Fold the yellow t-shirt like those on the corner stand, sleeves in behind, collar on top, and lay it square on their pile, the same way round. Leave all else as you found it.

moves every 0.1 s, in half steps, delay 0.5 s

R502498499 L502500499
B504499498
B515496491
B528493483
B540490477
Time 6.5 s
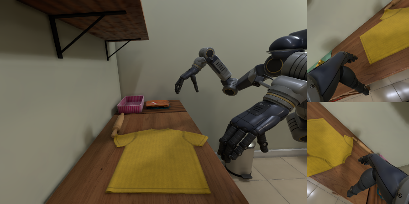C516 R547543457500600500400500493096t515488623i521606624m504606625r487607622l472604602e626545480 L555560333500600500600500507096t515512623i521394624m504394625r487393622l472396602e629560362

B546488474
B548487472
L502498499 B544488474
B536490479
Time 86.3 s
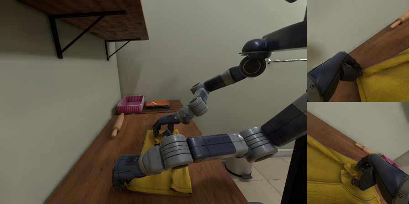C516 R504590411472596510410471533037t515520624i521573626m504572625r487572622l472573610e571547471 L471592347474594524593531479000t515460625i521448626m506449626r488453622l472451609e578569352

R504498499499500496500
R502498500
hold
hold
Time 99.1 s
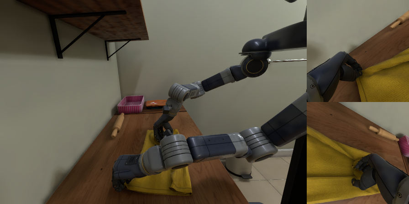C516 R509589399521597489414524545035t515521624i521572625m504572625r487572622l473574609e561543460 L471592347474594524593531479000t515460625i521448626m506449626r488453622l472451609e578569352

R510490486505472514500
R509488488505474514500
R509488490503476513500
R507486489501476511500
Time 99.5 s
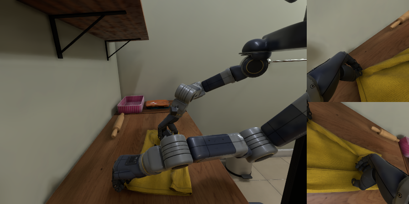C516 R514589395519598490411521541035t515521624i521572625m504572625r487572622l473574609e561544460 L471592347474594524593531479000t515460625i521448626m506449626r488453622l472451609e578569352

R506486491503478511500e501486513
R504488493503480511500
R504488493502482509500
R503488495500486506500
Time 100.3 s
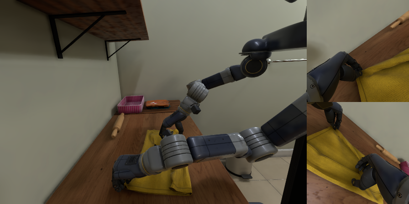C516 R516585391503600500400503507035t515521624i521572625m504572625r487572622l473574609e563541465 L471592347474594524593531479000t515460625i521448626m506449626r488453622l472451609e578569352

hold
Ri500501500
Rt515505501i500511501m500505501r500501500
Rt540526493i502533496m500522503r500512501l498504499
Rt550546477i504552486m500556495r498534500l495515498
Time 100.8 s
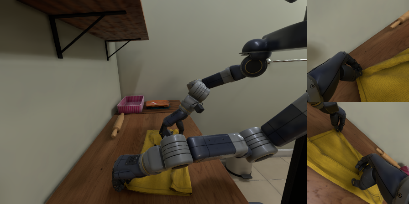C516 R516583391500600500400500502035t515521624i521572625m504572625r487572622l473574609e563541466 L471592347474594524593531479000t515460625i521448626m506449626r488453622l472451609e578569352

Rt535560461i505554474m500569479r496560485l491532490
Rt500560455i503532481m501552475r496552479l490538481
Ri501513489r498529482l494527482
Rt490515489i500507493m500504496r500510491l498510492
Rt497499502i497494506m500491508r500505496l499503497
Rt498485511i491464524m499453521r501480512l500493506
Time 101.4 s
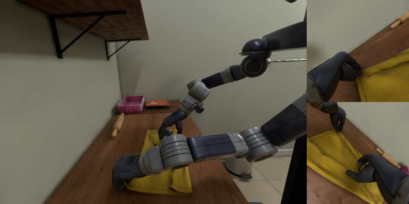C516 R516583391500600500400500502043t555545618i523606622m504600629r486587624l470580609e563541466 L471592347474594524593531479000t515460625i521448626m506449626r488453622l472451609e578569352

Rt489472513i491430527m500411502r504428514l505462514
Rt477460507i495426515m502410463r506405479l513429496
Rt470458495i500446500m502447454r506430452l515434465
Rt477470492i501476497r503473454l504463459
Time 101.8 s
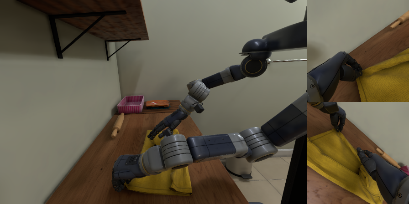C516 R516583391500600500400500502028t559602574i526639601m505651605r483639603l461618590e563541466 L471592347474594524593531479000t515460625i521448626m506449626r488453622l472451609e578569352

Rt488485496i500494499l505493474
Rt496496498i499500500m501499494r500500493l503500494
Rt497497499i500498499l501501496
Rt497498499i500496499m500500496
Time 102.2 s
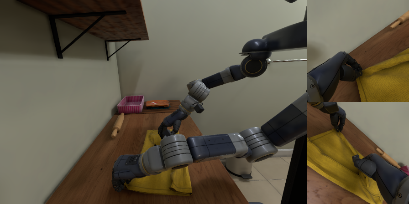C516 R516583391500600500400500502000t546575589i516575629m504559608r487566613l473575603e563541466 L471592347474594524593531479000t515460625i521448626m506449626r488453622l472451609e578569352

Rt498498499
hold
hold
hold
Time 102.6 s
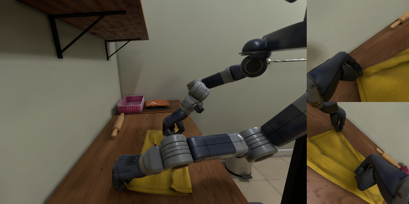C516 R516583391500600500400500502000t524546582i517552626m506544578r490540567l477538562e563541466 L471592347474594524593531479000t515460625i521448626m506449626r488453622l472451609e578569352

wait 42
R500498494499492504500
R495498486499486506500
R494500484498480508500
R490500481498478510500
R489502477495476511500e506496510
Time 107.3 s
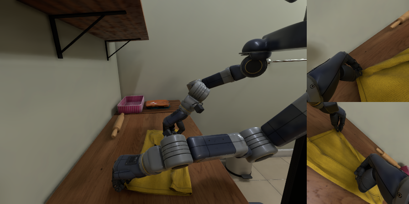C516 R516583391500600500400500502000t521544580i517548625m506544574r490540567l477539559e563541466 L471592347474594524593531479000t515460625i521448626m506449626r488453622l472451609e578569352

R490502475495472511500
R488502474497470514500
R487504472497470514500
R487506470495468513500
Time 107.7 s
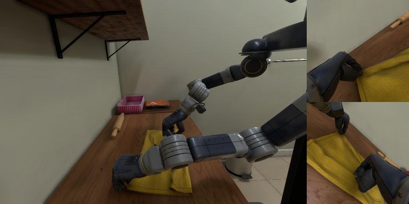C516 R515584388496600499400496492000t521544580i517548625m506544574r490540567l477539559e564541467 L471592347474594524593531479000t515460625i521448626m506449626r488453622l472451609e578569352

R485506469494466515500
R485506469494466515500e499492504
R484506467494466515500e493486502
R481510462493470513500e489492493
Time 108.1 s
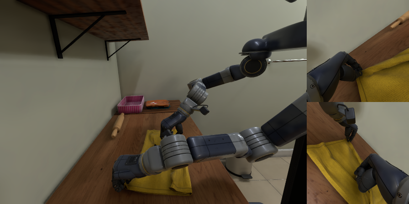C516 R511584383488599495405487472000t521544580i517548625m506544574r490540567l477539559e565540469 L471592347474594524593531479000t515460625i521448626m506449626r488453622l472451609e578569352

R477512459491476512500e487498484
R477514459489478510500
R479516460489480510500
R482516465491480510500
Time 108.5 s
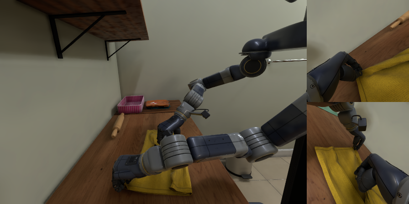C516 R508586377481598488415478453000t521544580i517548625m506544574r490540567l477539559e566540470 L471592347474594524593531479000t515460625i521448626m506449626r488453622l472451609e578569352

R487518470492480508500
R491514477494486507500
R498514483497494503500
R503514486498498501500
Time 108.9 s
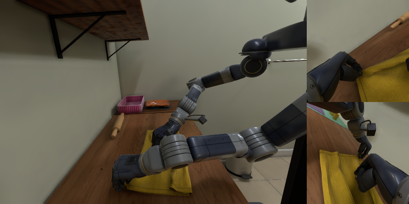C516 R502588367476594477431466436000t521544580i517548625m506544574r490540567l477539559e563538468 L471592347474594524593531479000t515460625i521448626m506449626r488453622l472451609e578569352

R502514490
R502512492
R501508494
R500504498
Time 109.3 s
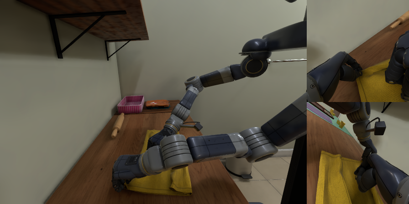C516 R499592360474591468442459430000t521544580i517548625m506544574r490540567l477539559e559536463 L471592347474594524593531479000t515460625i521448626m506449626r488453622l472451609e578569352

hold
hold
hold
L502496499501500502500
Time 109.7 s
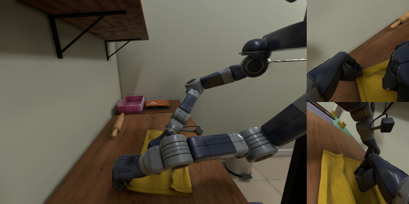C516 R499595358473591467443458430000t521544580i517548625m506544574r490540567l477539559e560540461 L471592347474594524593531479000t515460625i521448626m506449626r488453622l472451609e578569352

L504494499501500504500
L506492500500500506500
L507492498500500506500
Ri500499500 L507492498502500507500
L508490500502500507500
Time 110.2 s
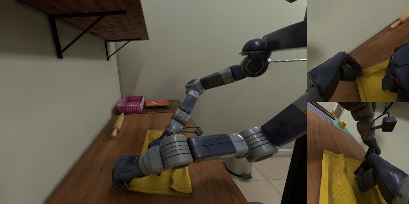C516 R499596358473591467443458430000t521544580i517548625m506544574r490540567l477539559e560540461 L471592347474594524593531479000t515460625i521448626m506449626r488453622l472451609e578569352

L511490499502500509500e512506503
L511492497502500509500
L513492499502500509500
Ri500501500 L515492498502500509500
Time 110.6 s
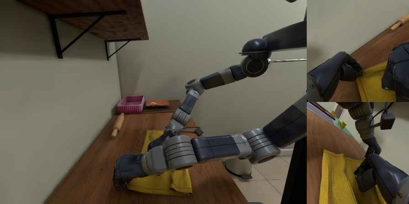C516 R499596358473591467443458430000t521544580i517548625m506544574r490540567l477539559e560540461 L471591346471592524591535479000t515460625i521448626m506449626r488453622l472451609e580570352

L517492498504498509500
L519494499504498509500
L519496497502498509500
L521498497501498511500
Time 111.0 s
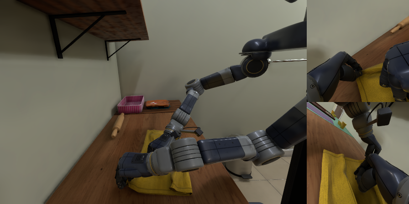C516 R498596358473591467443458430000t521544580i517547624m506544574r490540567l477539559e560540461 L473589346464590526589541480000t515460625i521447626m506449626r488453622l472451609e583572352

Ri499503501 L521500497501498511500
L521502497502498509500
L523504498502500509500
L523506498502500509500
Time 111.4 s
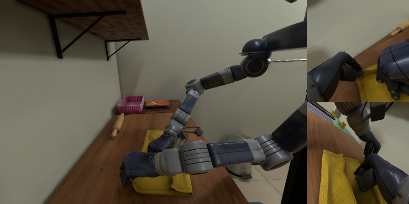C516 R498596358473591467443458430000t521544580i518546624m506544574r490540567l477539559e560540461 L476587346459587527586547481000t515460625i521447626m506449626r488453622l472451609e589575350

L521508497502498507500
L519508499502498507500
L517510498502498507500
L515512498500498506500
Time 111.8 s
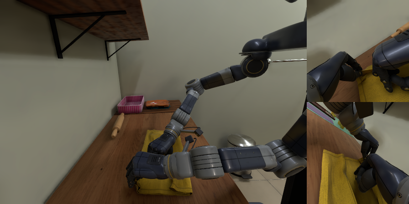C516 R499596358473591467443458430000t521544580i517547624m506544574r490540567l477539559e560540461 L481587346451583527583554483000t515460625i521447626m506449626r488453622l472451609e596579347

L513512499501498504500
Ri500502501 L513510499501498504500
hold
hold
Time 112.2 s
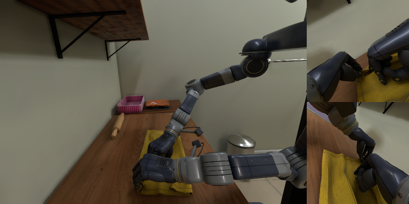C516 R499596358473591467443458430000t521544580i517548624m506544574r490540567l477539559e560540461 L485589345446580528580559485000t515460625i521447626m506449626r488453622l472451609e604582341

hold
Ri499501500
hold
hold
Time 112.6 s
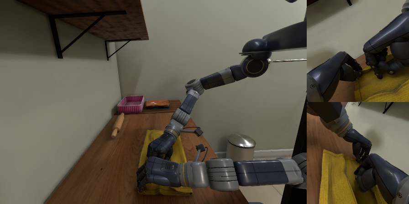C516 R499596358473591467443458430000t521544580i517548625m506544574r490540567l477539559e560540461 L487592345443578527578562487000t515460625i521448626m506449626r488453622l472451609e610584335

Ri500499500
Ri499500500
Ri499500500
Ri500501500
Ri500501500
hold
Ri499503501
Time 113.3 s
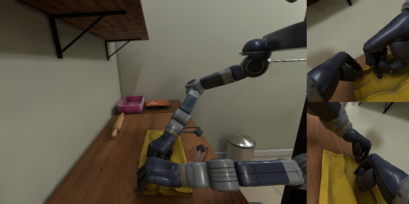C516 R499596358473591467443458430000t521544580i517548625m506544574r490540567l477539559e560540461 L487591345443578527578562487000t515460625i521448626m506449626r488453622l472451609e610584334

Ri499503501
hold
hold
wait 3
Ri500501500
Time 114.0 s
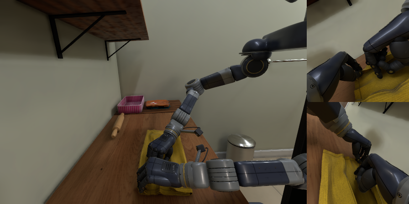C516 R499596358473591467443458430000t521544580i517548625m506544574r490540567l477539559e560540461 L487591345443578527578562487000t515460625i521448626m506449626r488453622l472451609e610584334

hold
hold
Ri499503501
hold
Ri499502501
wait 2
L504498499
L508498500499498498500
L511498499497496497500
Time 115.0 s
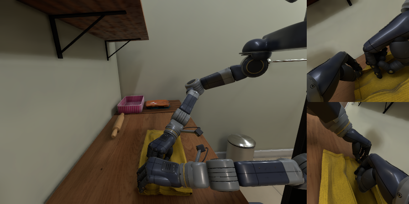C516 R499596358473591467443458430000t521544580i517549625m506544574r490540567l477539559e560540461 L487591345443578527578562487000t515460625i521448626m506449626r488453622l472451609e610584334

Ri500499500 L511498499497496497500
L510498501497496497500e505500503
L510498501e505498503
L506498500498498500500e502498500
hold
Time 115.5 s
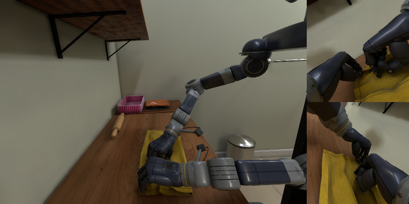C516 R499596358473591467443458430000t521544580i517549625m506544574r490540567l477539559e560540461 L488591345444578526578561487000t515460625i521448626m506449626r488453622l472451609e611584334

hold
L502498500
hold
Ri500499500 Lt505458476
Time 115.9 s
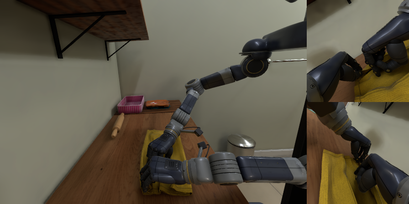C516 R498596358473591467443458430000t521544580i517548625m506544574r490540567l477539559e560540461 L490591345444580523580559488000t515460625i521448626m506449626r488453622l472451609e613585333

L502498500499500496500t504467483i498516492m499509494r499496500l499496501
L502498500499500489500t501491495i500500498m498494499r499486501l499490501
L502496500497500487500t500513499i501483500m498486499r499476502l500479500
L502496500496500484500t500518500i501484500m499482500r500484500
L502494500495498480500t500521501i500485500m499485500r501492498l501490499
L502494500495498478500t500509501i500495500m500493500r501496498l501495499
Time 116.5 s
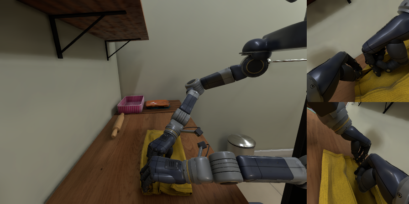C516 R498596358473591467443458430000t521544580i517548625m506544574r490540567l477539559e560540461 L490591344445580522580559487000t515460625i521447626m506449626r488453622l472451609e613584333

L502494500495498478500t500502500m500499500
L502496500495498478500i500501500
L502496499495498478500
L500496500495500480500
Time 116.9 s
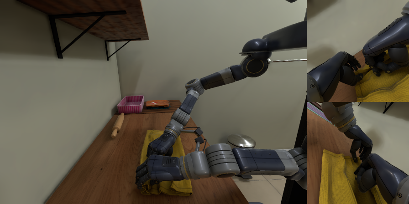C516 R498596358473591467443458430000t521544580i517548625m506544574r490540567l477539559e560540461 L490591344454586520586549486025t515472624i521432626m504433625r487432623l472431610e609583340

Ri500498499 L500494500495500480500
L502494500497498481500
L502496499498498485500
Ri500498499 L502498500497500487500
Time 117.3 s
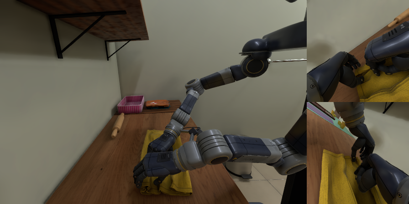C516 R498596358473591467443458430000t521544580i517548625m506544574r490540567l477539559e560540461 L491590344469594517593533486033t515477624i521429626m504430625r488429621l472428609e601579349

Ri500498500 L500498500498500491500
hold
hold
L500498500498500500500
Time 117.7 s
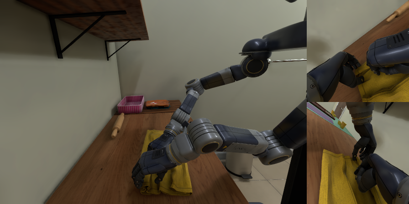C516 R498596358473591467443458430000t521544580i517548624m506544574r490540567l477539559e560540461 L491590344482597514597520487032t515477624i521430626m504430625r488429621l472427609e593574355

L494498500497500497500
L491498502497498495500
L490498499499498496500
L489498501500500494500
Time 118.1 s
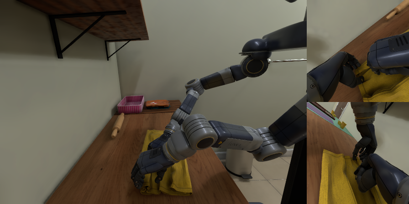C516 R498596358473591467443458430000t521544580i517547624m506544574r490540567l477539559e560540461 L491590344488598513598514487032t515477624i521430626m504430625r488429621l472427609e589572357

Ri500499499 L491498502498500493500e478482513
L491498502496498493500
L489498501496498493500
L489498501498498493500
